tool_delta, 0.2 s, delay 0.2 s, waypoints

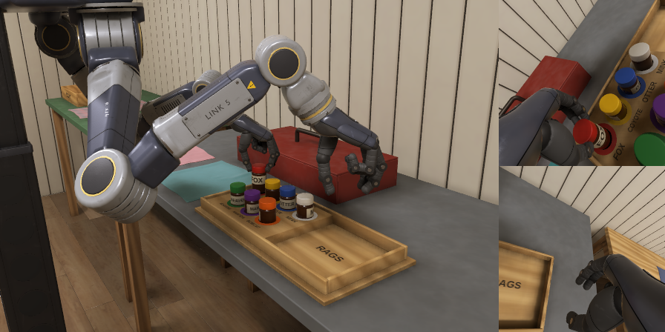R 150 272 702, 0 100 0, 98 0 18, 42, tips 15 18 124, 24 76 125, 6 76 125, -10 40 66, -21 39 60. L 10 374 1119, 0 100 0, -100 0 -5, 29, tips 13 -26 124, 24 -69 125, 6 -70 125, -10 -43 56, -22 -42 51. Base. Camera 474, -1 32 95, 100 4 0

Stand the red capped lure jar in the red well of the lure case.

R501500500500500499500t500500500m500500500r500500500l499500499 L499500505500500499485t503471490i497516495m500516494r500500500l500500500 B500500500
